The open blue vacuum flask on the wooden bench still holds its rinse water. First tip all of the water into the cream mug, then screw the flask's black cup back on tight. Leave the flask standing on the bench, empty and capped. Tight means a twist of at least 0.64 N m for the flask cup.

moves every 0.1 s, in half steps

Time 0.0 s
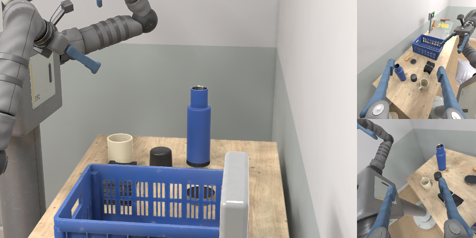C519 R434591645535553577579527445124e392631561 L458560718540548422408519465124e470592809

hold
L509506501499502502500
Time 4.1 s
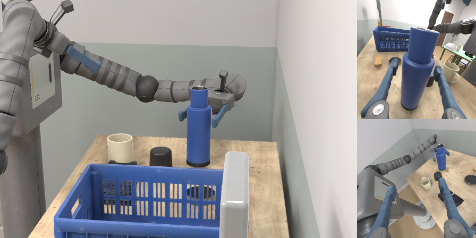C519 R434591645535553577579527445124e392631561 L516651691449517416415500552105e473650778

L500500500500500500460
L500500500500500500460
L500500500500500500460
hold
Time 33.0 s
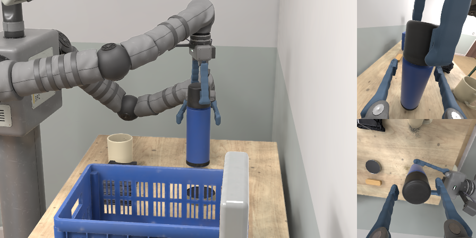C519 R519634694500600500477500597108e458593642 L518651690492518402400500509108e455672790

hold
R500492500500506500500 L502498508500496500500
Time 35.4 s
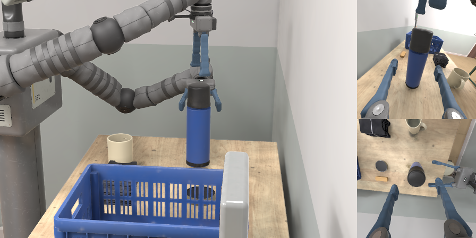C519 R519612695500600500481500598108e453577652 L520647713495518402400500505108e451669803

hold
hold
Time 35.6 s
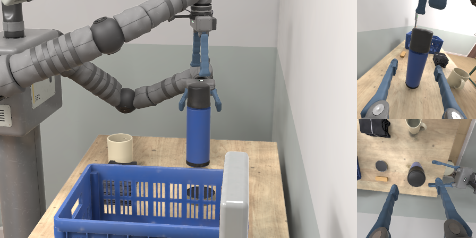C519 R519612695500600500481500598108e453577652 L520647713495518402400500505108e451669803

done
